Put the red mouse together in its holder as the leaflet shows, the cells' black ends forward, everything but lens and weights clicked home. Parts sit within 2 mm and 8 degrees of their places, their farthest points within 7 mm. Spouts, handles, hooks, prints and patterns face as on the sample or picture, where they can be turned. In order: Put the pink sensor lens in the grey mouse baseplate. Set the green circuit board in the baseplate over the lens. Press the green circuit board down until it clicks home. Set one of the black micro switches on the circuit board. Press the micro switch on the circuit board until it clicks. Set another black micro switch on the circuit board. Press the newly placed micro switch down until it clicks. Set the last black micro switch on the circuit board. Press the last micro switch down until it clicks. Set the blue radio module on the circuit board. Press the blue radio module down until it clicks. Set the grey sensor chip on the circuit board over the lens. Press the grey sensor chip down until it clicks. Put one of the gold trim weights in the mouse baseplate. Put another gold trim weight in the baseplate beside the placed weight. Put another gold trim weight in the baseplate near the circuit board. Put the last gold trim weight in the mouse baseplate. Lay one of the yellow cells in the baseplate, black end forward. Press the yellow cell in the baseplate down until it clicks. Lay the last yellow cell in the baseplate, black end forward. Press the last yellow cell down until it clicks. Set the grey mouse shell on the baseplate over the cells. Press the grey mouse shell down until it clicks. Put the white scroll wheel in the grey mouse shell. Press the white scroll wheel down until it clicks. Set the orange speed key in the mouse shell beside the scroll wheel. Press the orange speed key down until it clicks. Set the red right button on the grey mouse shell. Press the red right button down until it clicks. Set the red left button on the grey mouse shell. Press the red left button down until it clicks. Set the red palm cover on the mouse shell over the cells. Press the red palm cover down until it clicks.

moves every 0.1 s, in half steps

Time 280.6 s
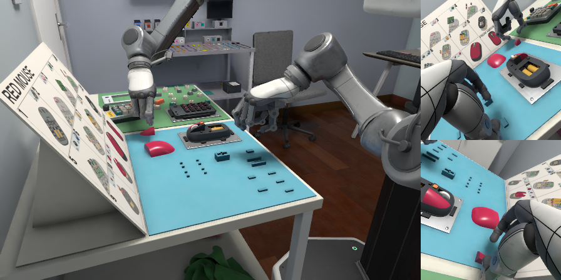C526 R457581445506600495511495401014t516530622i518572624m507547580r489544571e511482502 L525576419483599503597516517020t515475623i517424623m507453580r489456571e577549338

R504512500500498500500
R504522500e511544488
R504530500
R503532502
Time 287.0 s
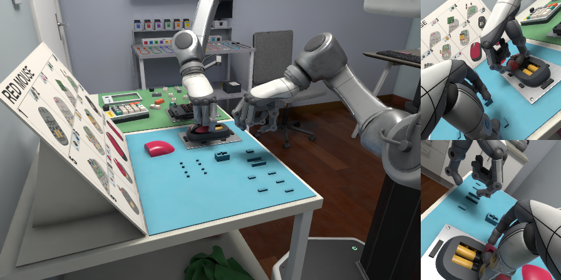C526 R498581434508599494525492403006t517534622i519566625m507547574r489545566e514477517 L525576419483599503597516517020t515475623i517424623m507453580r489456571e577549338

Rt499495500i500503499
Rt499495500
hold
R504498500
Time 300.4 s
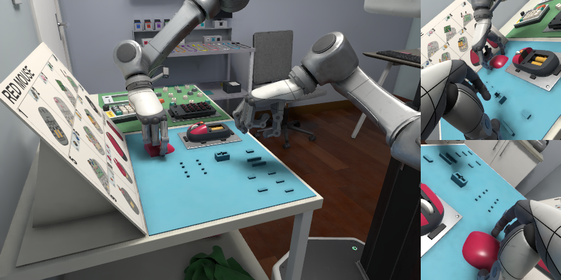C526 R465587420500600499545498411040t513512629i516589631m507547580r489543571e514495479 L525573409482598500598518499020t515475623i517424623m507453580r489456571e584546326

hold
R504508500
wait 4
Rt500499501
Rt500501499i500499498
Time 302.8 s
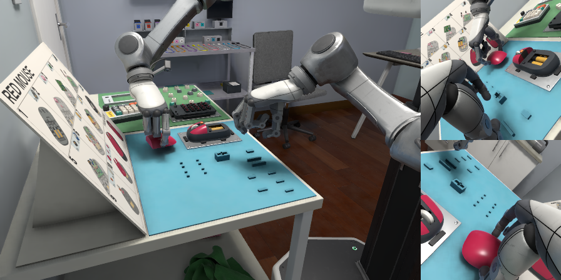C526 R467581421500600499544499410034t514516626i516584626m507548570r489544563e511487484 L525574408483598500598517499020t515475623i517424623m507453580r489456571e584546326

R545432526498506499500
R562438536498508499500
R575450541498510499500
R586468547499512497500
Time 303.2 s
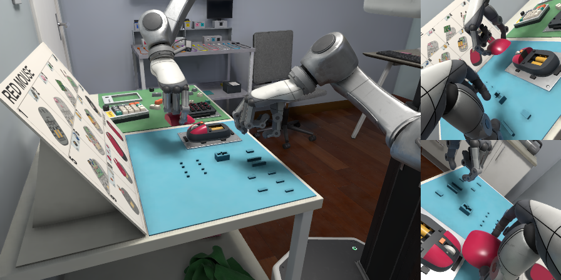C526 R480570428499600498538499408034t514516626i516584626m507548570r489544563e509469503 L525574409483598500598517499020t515475623i517424623m507453580r489456571e584546326

R591482550499512497500
R591496550501510498500
R584504546500510500500
R565514535498508499500
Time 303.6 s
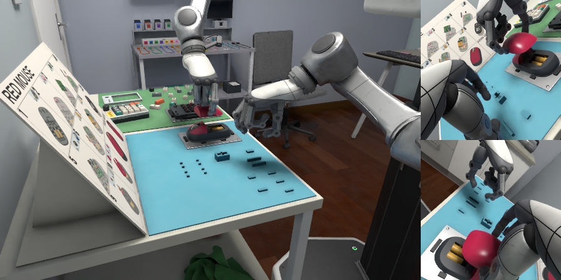C526 R498570438499600498530499405034t514516626i516584626m507548570r489544563e513462519 L525574409483598500598517499020t515475623i517424623m507453580r489456571e584546326

R546524524499506497500
R527532513t500505499r500501499
R511532504
R504526500
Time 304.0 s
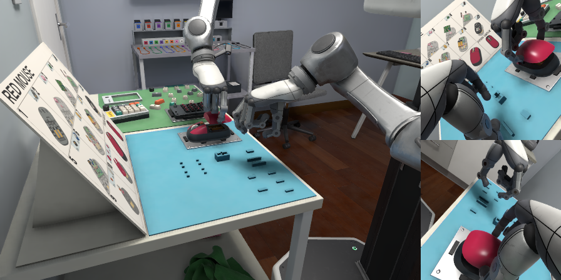C526 R503575441500600498529498404034t514516626i516584626m507548570r489545562e515467523 L525574409483598500598517499020t515475623i517424623m507453580r489456571e584546326

R503516499
R503508499t500505499
Rt500505499
Rt500505499
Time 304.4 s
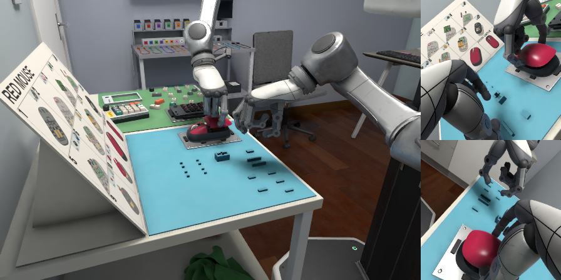C526 R503578441501600498529498404034t514516625i516584626m507548570r489545562e515469523 L525574409483598500598517499020t515475623i517424623m507453580r489456571e584546326

Rt500504500i501495499
Rt499504500
Rt499504500
R500500500t499505499
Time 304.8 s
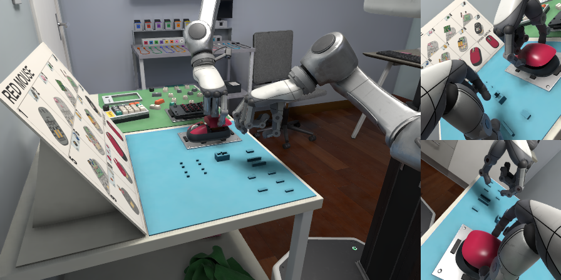C526 R503578441501600498529498404034t514516626i517584626m507548570r489545562e515469523 L525574409483598500598517499020t515475623i517424623m507453580r489456571e584546326

R496504500502502501500t499505499
R494506499t499505499
R492508498t499505499
R495508497t499505499
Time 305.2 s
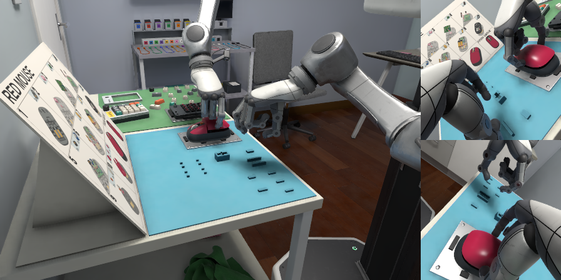C526 R501580440500600499528499404034t514516625i517584626m507548570r489545562e515470522 L525574409483598500598517499020t515475623i517424623m507453580r489456571e584546326

R497506498501500503500t499505499
R500504500t499505499
Rt499505499
Rt499505499
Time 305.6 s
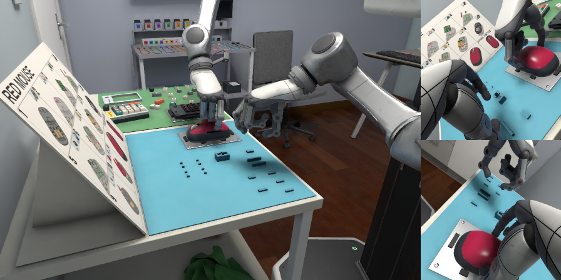C526 R501581440499600499528500404034t514516625i517584626m507548570r489545562e515471521 L525574409483598500598517499020t515475623i517424623m507453580r489456571e584546326

Rt499505500
Rt499505500
Rt499505500
R503500499t499504499i500496499
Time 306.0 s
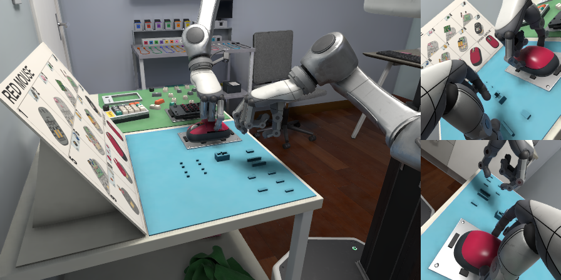C526 R501581440499600499528500404034t514516625i517584626m507548570r489545562e515471521 L525574409483598500598517499020t515475623i517424623m507453580r489456571e584546326

Rt500501500i500499500
Rt500499500i500500501
Rt500499501i500501501
Rt500499501i500501501
Rt500499502i500501502
Rt499497504i500503504
hold
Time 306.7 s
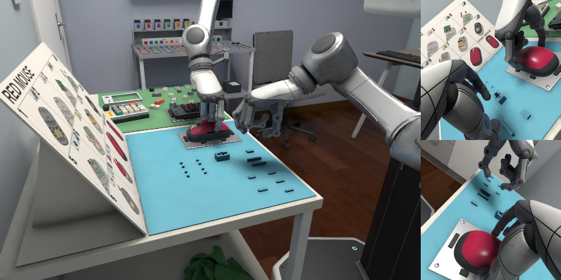C526 R501581440499600499528500404038t513513628i516587629m507548570r489545562e515471521 L525574409483598500598517499020t515475623i517424623m507453580r489456571e584546326

Rm500500501
Ri500501500m500499505r500499504
Rt500500499m500500506r500499506
R500490500m500500506r500498507
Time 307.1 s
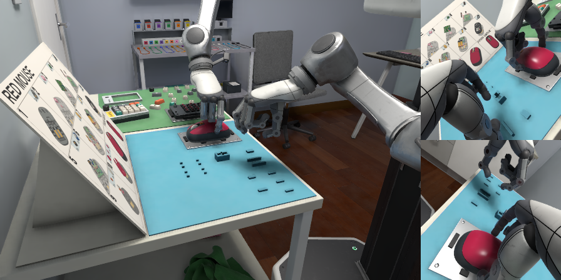C526 R501581440499600499528500404040t513512630i516589630m507547575r489544566e515471521 L525574409483598500598517499020t515475623i517424623m507453580r489456571e584546326

R500480500m499500505r500499505
R502474501
R503476499r500500502
R503484499
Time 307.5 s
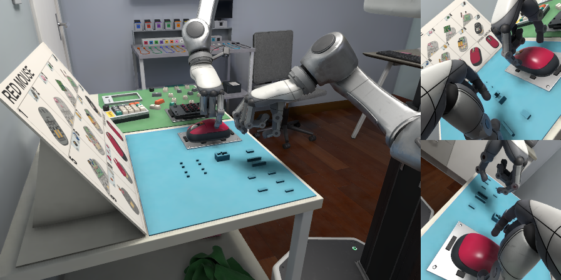C526 R501577440499600499528500404041t513512629i516589630m506547579r489543571e514468522 L525574409483598500598517499020t515475623i517424623m507453580r489456571e584546326

hold
Rm500500501
hold
hold
R503492495499500497500t499497504i500504504
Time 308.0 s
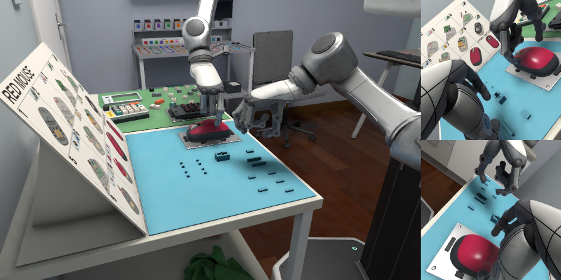C526 R501576440499600499528499404041t513512629i516590630m506547580r489543571e514467522 L525574409483598500598517499020t515475623i517424623m507453580r489456571e584546326

R504482489497500494500t499495505i500505505
R507476476494500490500t499496504
R512476463492500486500
R514484455491500483500
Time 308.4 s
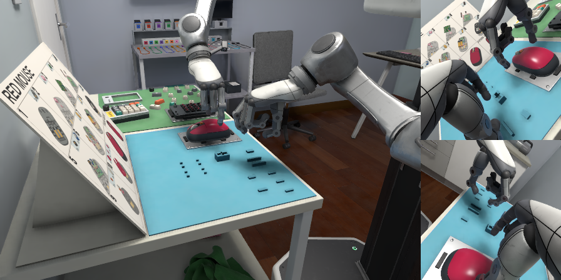C526 R503571434508600495528493404048t511507634i516595635m506547580r489543571e514467520 L525574409483598500598517499020t515475623i517424623m507453580r489456571e584546326

R514494460493500484500
R510498471495500488500
hold
hold
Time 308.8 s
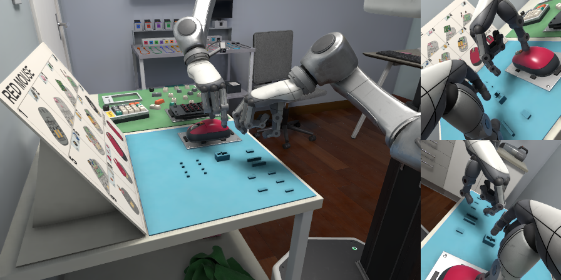C526 R504571429515599492527488404048t511507634i516595635m506547580r489543571e513470517 L525574409483598500598517499020t515475623i517424623m507453580r489456571e584546326

hold
hold
R502502501
R500508500499500502500
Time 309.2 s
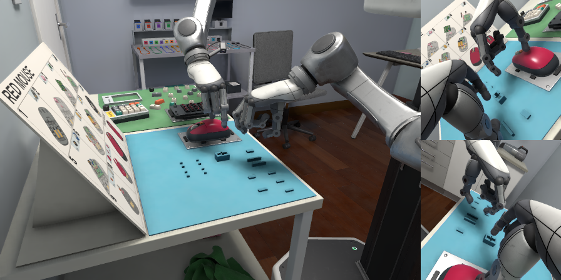C526 R504571429515599492527488404048t511507634i516595635m506547580r489543571e513470517 L525574409483598500598517499020t515475623i517424623m507453580r489456571e584546326

R502510501
R502512501
R502518501
R502524501
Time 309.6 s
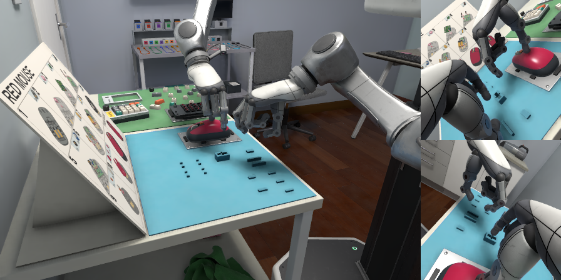C526 R504573429514599493527489404048t512507633i516594635m506547580r489543571e513472516 L525574409482598500598518499020t515475623i517424623m507453580r489456571e584546326

R502528501
R502532501
R501532503t500500501
R501532503493498496500
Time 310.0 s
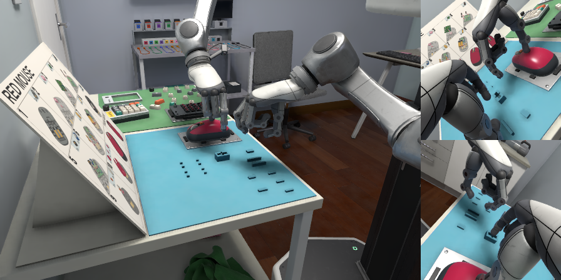C526 R504573429512599495527492404047t512507633i516594635m506547580r489543571e512471515 L525574409482598500598518499020t515475623i517424623m507453580r489456571e584546326

hold
hold
R502524504t500501501i500499499
R502516508489500496500t501504496i500496496
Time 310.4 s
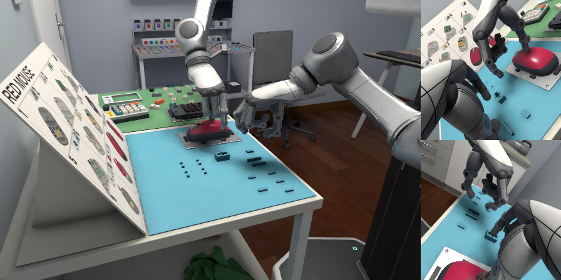C526 R504574429512599496527492404046t512509633i516594635m506547580r489543571e512470514 L525574409482598500598518499020t515475623i517424623m507453580r489456571e584546326

R502504520489508496500t502507492i500493492
R503492534489518498500t503509490i500491490
R503478555490532501500t501506496i500495497
R501472574494544503500t501510499i501490499m500500498r500500498
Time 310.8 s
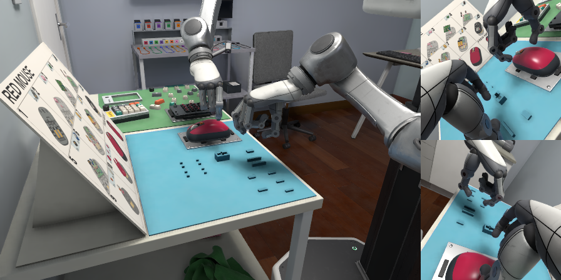C526 R503572438511599489510488401032t514518624i516584627m506547580r489543571e517471526 L525574408483598500598517499020t515475623i517424623m507453580r489456571e584546326

R500478588494552506500t500498501i500499498m500499500r500501500
R496488590496554507500t500500497i500498496r500500501
R495496592497554505500t500499497m500500501r500500501
R496500588499554506500t500509498i501491497m500500499r500500499
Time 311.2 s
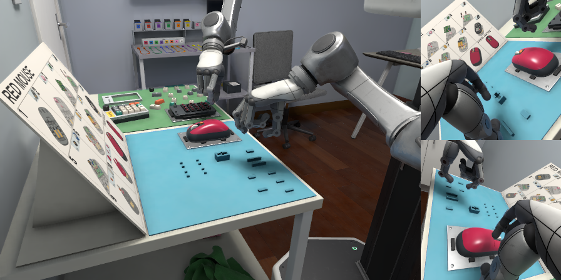C526 R502569457501599484472485405028t515519622i517581623m506547580r489543572e533472550 L525574409483598500598517499020t515475623i517424623m507453580r489456571e584546326

R497506586499554506500t501521495i503480493m501500497r500500497
R498510584500552507500t500499500i500501500m501500500r500499500
R497514577500548507500i499509502m500500501r500500501
R498516563500540507500i498513504e568538535
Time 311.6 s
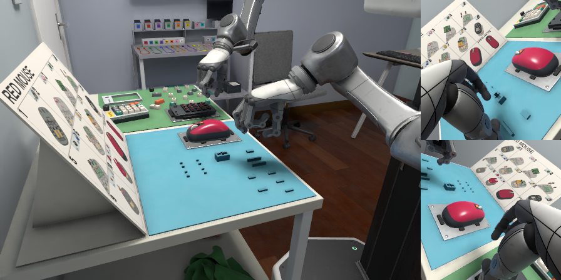C526 R500572474491599486440483422024t515523622i517579623m507547580r489543571e553479565 L525574409483598500598517499020t515475623i517424623m507453580r489456571e584546326

R499516546501528505500e545524522
R499510525501518503500e528518512
R500506512502510501500
hold
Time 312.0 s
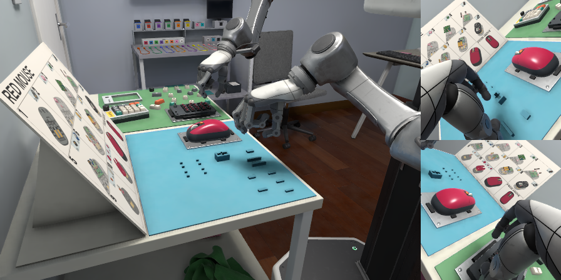C526 R500574480488599488431483429028t515520622i517581623m506547580r489544571e560483568 L525574409483598500598517499020t515475623i517424623m507453580r489456571e584546326

R502498497
hold
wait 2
R502498497
R501500494
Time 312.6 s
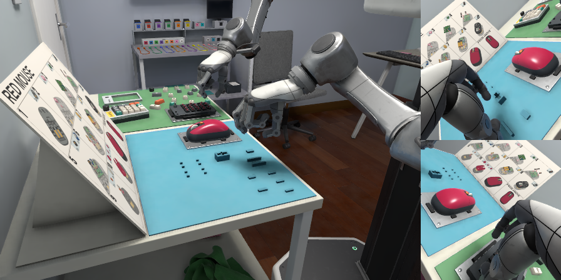C526 R500574480488599488431483429028t515520622i517581623m506547580r489544571e560483568 L525574409483598500598517499020t515475623i517424623m507453580r489456571e584546326

hold
hold
hold
hold
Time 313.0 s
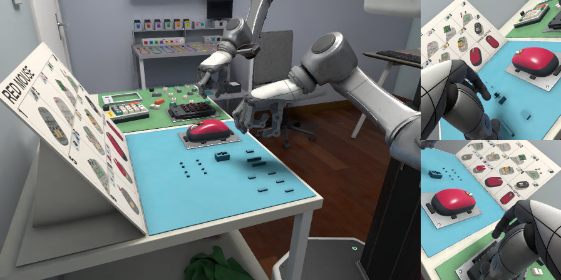C526 R500574479488599488432483429028t515520622i517581623m506547580r489544571e559483568 L525574409483598500598517499020t515475623i517424623m507453580r489456571e584546326

hold
hold
hold
hold
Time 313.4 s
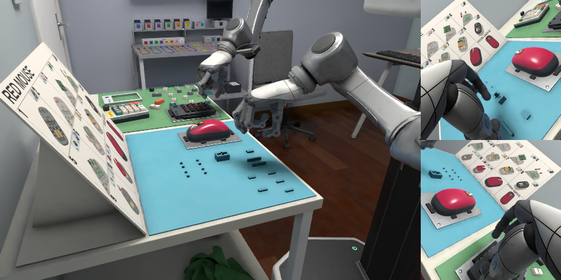C526 R500574479488599488432483429028t515520622i517581623m506547580r489544571e559483568 L525574409483598500598517499020t515475623i517424623m507453580r489456571e584546326

hold
hold
hold
hold
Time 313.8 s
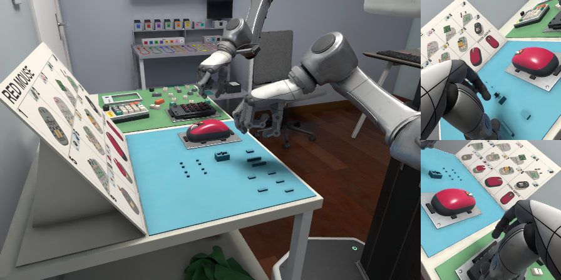C526 R500574479488599488432483429028t515520622i517581623m506547580r489544571e559483568 L525574409483598500598517499020t515475623i517424623m507453580r489456571e584546326

done
